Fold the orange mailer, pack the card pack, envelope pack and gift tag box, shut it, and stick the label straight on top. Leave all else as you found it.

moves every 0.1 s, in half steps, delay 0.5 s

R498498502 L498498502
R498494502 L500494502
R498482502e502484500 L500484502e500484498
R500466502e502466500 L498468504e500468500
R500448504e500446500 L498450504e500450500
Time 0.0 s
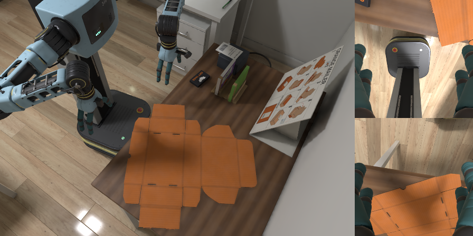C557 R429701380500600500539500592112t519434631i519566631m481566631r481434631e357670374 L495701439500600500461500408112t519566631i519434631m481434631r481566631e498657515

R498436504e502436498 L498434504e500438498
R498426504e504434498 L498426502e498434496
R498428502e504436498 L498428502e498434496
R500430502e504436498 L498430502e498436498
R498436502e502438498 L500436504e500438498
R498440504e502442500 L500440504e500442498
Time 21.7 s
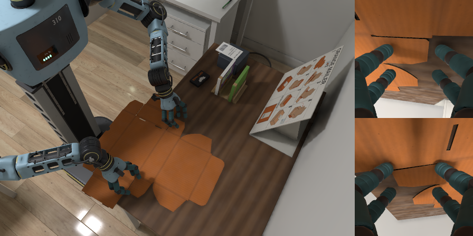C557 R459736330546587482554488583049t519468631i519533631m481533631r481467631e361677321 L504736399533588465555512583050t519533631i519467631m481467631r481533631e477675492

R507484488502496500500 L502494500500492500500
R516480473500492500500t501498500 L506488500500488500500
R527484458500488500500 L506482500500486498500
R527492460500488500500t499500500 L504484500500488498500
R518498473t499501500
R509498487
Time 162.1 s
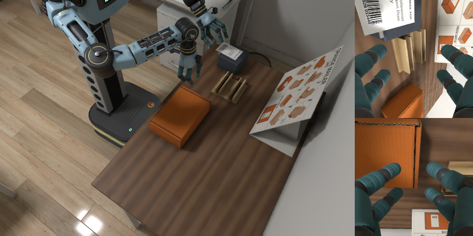C557 R518701436512599492552500585030t518477631i519523631m481523631r481477631e441655410 L550703495557566452551425458064t519540631i519460631m481460631r481540631e511661597

hold
hold
hold
hold
hold
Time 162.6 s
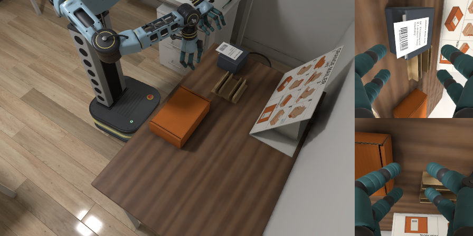C557 R519701448512599493549500587030t518477631i519523631m481523631r481477631e443655420 L549703508559566454552425459064t519540631i519460631m481460631r481540631e507661609

hold
R504500498 L502520496493500492500t500495500i500505500m500505500r500495500
R508500501500498500500 L506540494487500483500
R508500503 L509558491483500479500t500495500i500505500m500505500r500495500
L513566487482500477500t500495500i500505500m500505500r500495500
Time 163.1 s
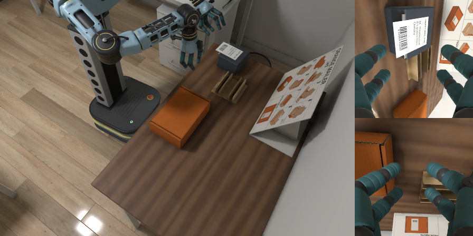C557 R519701448512599493549500587030t518477631i519523631m481523631r481477631e443655420 L549703508559566454552425459064t519540631i519460631m481460631r481540631e507661609

L515568485485500479500t500495500i500505500m500505500r500495500
L517566483485500479500t500495500i500505500m500505500r500495500
L515556483485500481500t500495500i500505500m500505500r500495500
L515542485487500483500t500495500i500505500m500505500r500495500
L517528485487500485500t500495500i500505500m500505500r500495500
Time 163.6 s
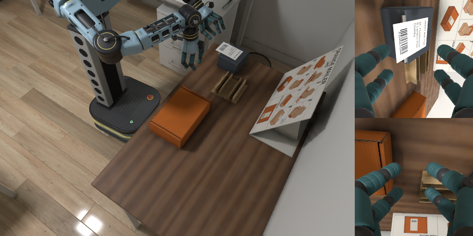C557 R521701449512599493549500587030t518477631i519523631m481523631r481477631e444655421 L552710507565557449545418465054t519535631i519465631m481465631r481535631e504666609

L519518483489500485500t500495500i500505500m500505500r500495500
L519512483489500485500t500495500i500505500m500505500r500494500
L515508485489500485500t500495500i500505500m500505500r500494500
L509506489489500487500t500495500i500505500m500505500r500494500
L504504494489500487500t500495500i500505500m500505500r500494500
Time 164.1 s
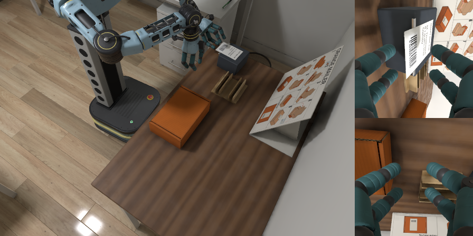C557 R521701448512599493549500587030t518477631i519523631m481523631r481477631e444655421 L556721503571543444534410473039t519527631i519472631m481472631r481528631e501675606

L500504498491500489500t500495500i500505500m500505500r500494500
L498504500493500490500t500495500i500505500m500505500r500494500
L498504502495500492500t500495500i500505500m500505500r500494500
L496502500t500495500i500505500m500505500r500494500
L494502502t500495500i500505500m500505500r500494500
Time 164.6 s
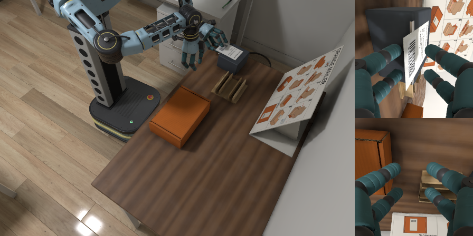C557 R521701448512599493549500587030t518477631i519523631m481523631r481477631e444655421 L559723500575532441525405481024t519519631i519479631m481479631r481520631e498680602

L494504502t500495500i500505500m500505500r500494500
Lt500495500i500505500m500505500r500494500
L496500502500500502500t500495500i500505500m500505500r500494500
L490488507504500506500t500495500i500505500m500505500
L485474511509500511500t500497500i500505500m500505500r500499500
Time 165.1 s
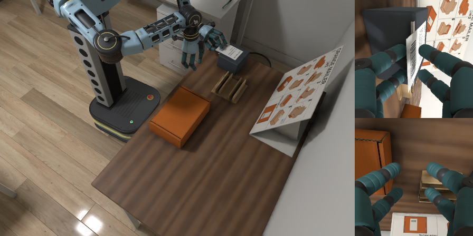C557 R521701448512599493549500587030t518477631i519523631m481523631r481477631e444655421 L559723501576526440520403484010t519512631i519486631m481486631r481512631e496682602

L479458515511500513500t500499499i500502499m500502499r500497499
L475442518511500513500t500496498i500507497m500507497r500492497
L481424513t500493496i500511494m500510494r500487493
L490412501t500492496i500513493m500513493r500486492
L493410482r500487493
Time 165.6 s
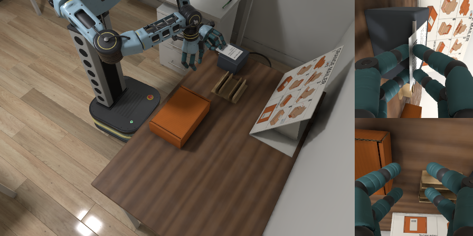C557 R521701448512599493549500587030t518477631i519523631m481523631r481477631e444655421 L558723501575529441523404482000t519505632i519490632m481491632r481506632e496681603

L486418465498498498500
L460442446498496498500r500488494
L433466432500494500500
L409486422502492502500
L396496415502492502500
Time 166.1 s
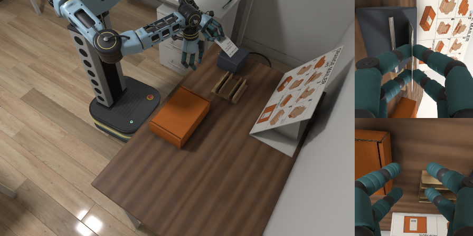C557 R521701449512599493549500587030t518477631i519523631m481523631r481477631e444655421 L555709503574536443528407478000t519504630i519492631m481492631r481504631e501672608

L390502413502490502500
L390504413502490502500
L388504415502490502500
L388504415502492504500
L388506415500492504500
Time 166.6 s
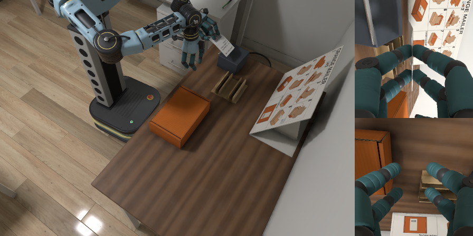C557 R521701448512599493549500587030t518477631i519523631m481523631r481477631e444655421 L543702490576536446529407479000t519504630i519492631m481492631r481504631e502680596

L388506415502492504500
L388506415502492504500
L394504419502492504500
L422502443
L456500469
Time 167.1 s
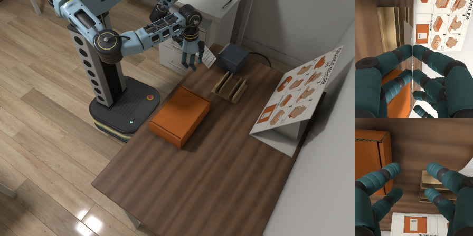C557 R521701448512599493549500587030t518477631i519523631m481523631r481477631e444655421 L521703472578539451533408479000t519504630i519492631m481492631r481504631e495691573

hold
hold
hold
L498498502
hold
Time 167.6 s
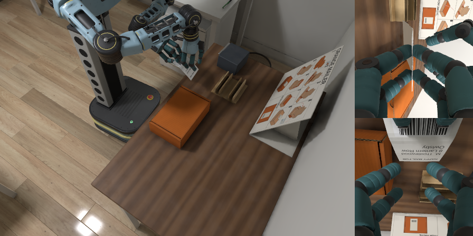C557 R520701448512599493549500587030t518477631i519523631m481523631r481477631e444655421 L503704458580541456535409480000t519504630i519492631m481492631r481504631e484695554

hold
L498498504
R500498504
hold
hold
hold
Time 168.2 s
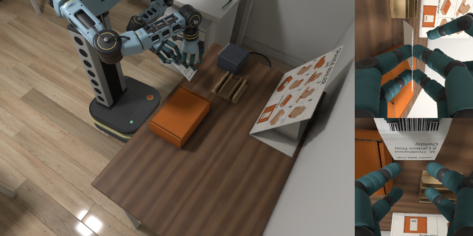C557 R521701448512599493549500587030t518477631i519523631m481523631r481477631e444655421 L503704458580541456536409480000t519504630i519492631m481492631r481504631e484695553

hold
B502497499
B508489496
B516476492
B524464488
B529456486
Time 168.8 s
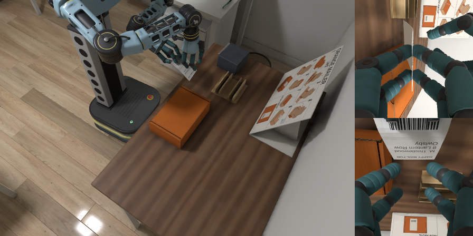C557 R521701448512599493549500587030t518477631i519523631m481523631r481477631e445655422 L503704458580541456536409480000t519504630i519492631m481492631r481504631e484695553

B532451484
B533449483
R496496506 B532452484
B528459486
B521468489
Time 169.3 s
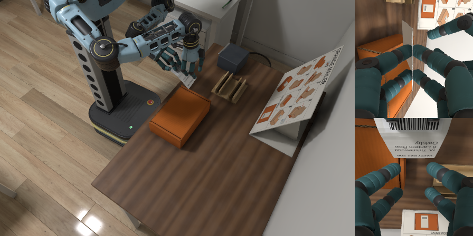C557 R520701429512599493551500586030t518477631i519523631m481523631r481477631e442655404 L502704439578541453535409479000t519504630i519492631m481492631r481504631e486695534

B514479493
Li500513493
hold
hold
L500498502
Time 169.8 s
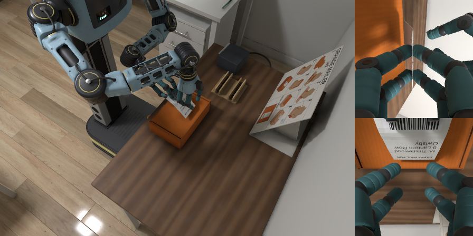C557 R516701394511599493556500583030t518477631i519523631m481523631r481477631e438655375 L499704405576541449534409476000t519504630i519492631m481492631r481504631e488695503

hold
hold
hold
hold
hold
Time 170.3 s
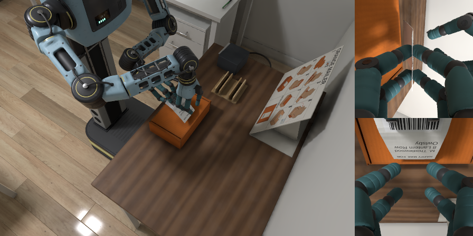C557 R516701393511599492556500583030t518477631i519523631m481523631r481477631e437655372 L499704404576541449534409477000t519504630i519492630m481492631r481504631e488695500

hold
hold
R504508496 L500526498500500502500
R509518491 L500550498502500504500
R513526489 L496560500505500508500
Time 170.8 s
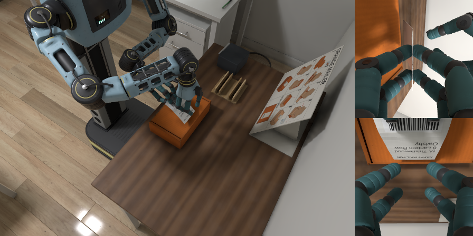C557 R516701392511599492556500583030t518477631i519523631m481523631r481477631e437655372 L499704404575541449534409477000t519504630i519492630m481492631r481504631e488695500

R513534487 L492554505507500510500
R509556491 L490544507509500515500
R504578498 L490534507511500517500
R498580502 L492522507509500513500
R496568502 L496510504507500508500m500513494r500489495
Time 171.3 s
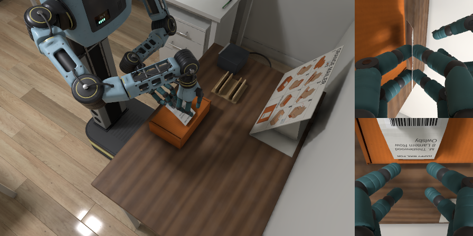C557 R517703391511599492556500583030t518477631i519523631m481523631r481477631e438655373 L499710403575543449535410476000t519504630i519492630m481492631r481504631e487695501

R496550502
R498538502
R498524504
hold
hold
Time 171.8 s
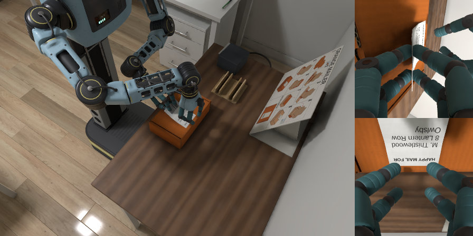C557 R518717390511599492556500583030t518477631i519523631m481523631r481477631e438660375 L497717404571552452543415471000t519504630i519492630m481492631r481504631e486696501

hold
L498496502t500497499i500507497m500506497r500494497
Ri500502501 L498494502t500501500i500501500m500499500r500499500
Rt500501501 Lt500502500i500498500m500498500r500502500
L498494502t500504500i500496500m500496500r500504500
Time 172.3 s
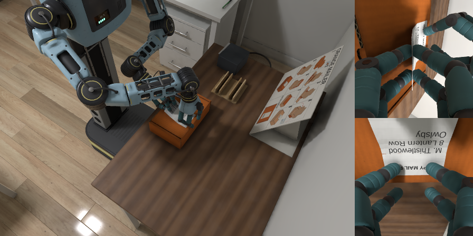C557 R518721390511599492556500583029t518477631i519522630m481523631r481477631e438662376 L497717404570553453544415470000t519504630i519492630m481493630r481504631e486696501

Lt500509500i500492500m500493500r500511500
R498510502i500502501 L498498502500502500500i500491499m500493500
Rt501500501 L498498504500514502500i500492499m500497500r500507499
L496498506502526504500i500495499
L497496510504536504500
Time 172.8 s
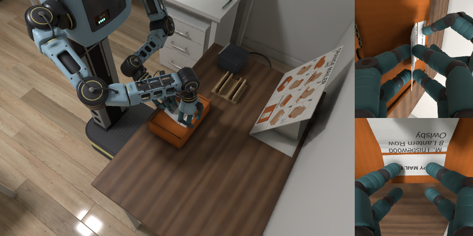C557 R518721390511599492556500583029t518477631i519522631m481523631r481477631e438662376 L497716404570553453544415470000t519506630i519490631m481490631r481506631e486696501

Ri500502502 L495496510504540506500
L493498512504532504500
L489498513504522504500i500501500r500500501
Ri500503501 L485498513504510504500
L483498513504504506500i500502499
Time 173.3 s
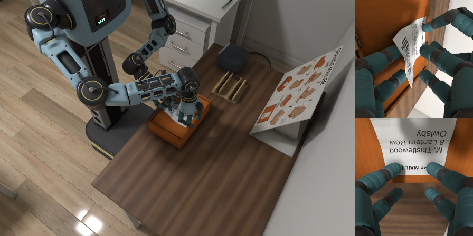C557 R518721390511599492556501583029t519477631i519523631m481523631r481477631e438662376 L497716404564554446541416465019t519514631i519479631m481485631r481515631e489696505

Ri500504501 L479498513i500502499r500499500
Rt499500500 L477498516i500502499
Rt499499500 L477498518i500502499
L477496518
Rt499498500 Li500501499
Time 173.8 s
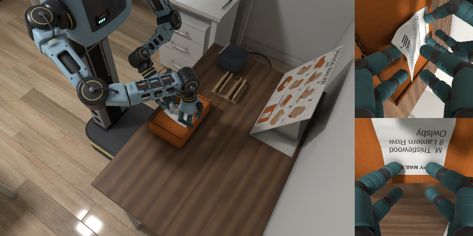C557 R518720390511599493556500583029t519477631i519523631m481523631r481477631e438662376 L495716405554557438538418457018t519514631i519480631m481485631r481516631e494695510

Li500502500
hold
Rt499498501i500503501
hold
hold
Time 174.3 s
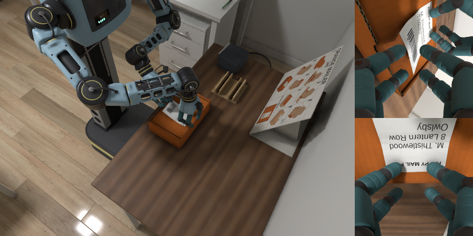C557 R518721390511599493556500583029t519478631i519523631m481523631r481477631e438662376 L491716408553559439539419456015t519514631i519483630m481485631r481515631e493695511

Rt500497501
hold
L500502498
L502502498
Rt500496501
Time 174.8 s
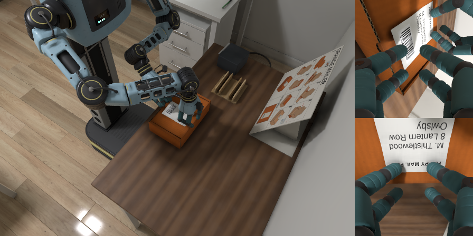C557 R518721390511599493556500583029t518478631i519523631m481523631r481477631e438662376 L491716408553559439539419456014t519514631i519485631m481485631r481515631e492696511

hold
hold
hold
L494492524506498504500
R496510498 L491486551511494509500
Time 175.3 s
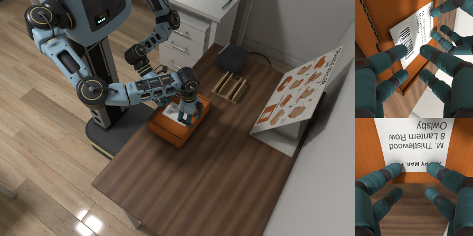C557 R518721390511599493556500583029t518478631i519523631m481523631r481477631e438662376 L491716408553559439539419456013t519514631i519485631m481485631r481515631e492696511

R486510505t500496501 L507480578515492513500
R475510514 L532480594517490515500
R463510522 L551480605517490515500
R456510529t501496501 L563478608517488517500
R454510529 L569474600517484519500
R454510529t501498501 L576470585518480523500
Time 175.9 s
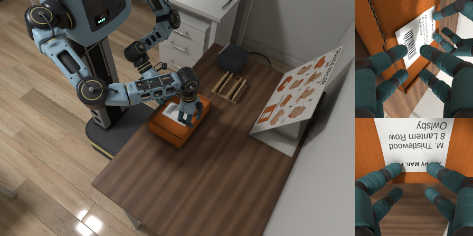C557 R518721390511599493556500583029t518478631i519523631m481523631r481477631e437662376 L491714414552563442543422453013t519514631i519485631m481485631r481515631e493696514

R456510529i500501501 L579466569518474527500e522482527
R456510529t501500501 L584462559516472529500e521484511
R456510529i500500501 L586460552516470531500e520486499
R456510529t501501500 L585460550516468531500
R456510529 L585460550516468531500
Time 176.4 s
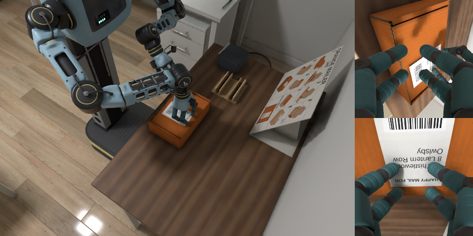C557 R511721395512599492556500583034t518474631i519524631m481523631r481477631e432664373 L503710434547575454556434450013t519514631i519485631m481485631r481515631e500692528

R458510527t500501500e479504489 L581462547514470529500t500501500e533474488
R467510520t500501500i500501500 L560470534509478521500e530476492
L533482520
Rt500501500
R492508503 L502496504502498500500
